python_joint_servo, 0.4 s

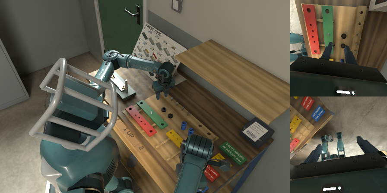R joints 140 43 -109 105 -51 97 -121, 375 -181 337, 0 0 -100, 0 -100 0, 110. L joints 99 72 -90 108 -91 104 -37, 409 386 166, -3 16 -99, 96 29 2, 38. Torso joints 338. Base. Camera 194 -481 1055, 10 70 -71, 99 -14 0
right.servo_j([2.449, 0.749, -1.900, 1.839, -0.896, 1.702, -2.115])
right.gripper.move(0.110)
left.servo_j([1.725, 1.248, -1.567, 1.890, -1.592, 1.815, -0.648])
left.gripper.move(0.038)
torso.move(0.338)
base.move(0.000, 0.000, 0.000)

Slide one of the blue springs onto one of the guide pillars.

left.servo_j([1.676, 0.988, -1.536, 1.681, -1.541, 1.742, -0.467])
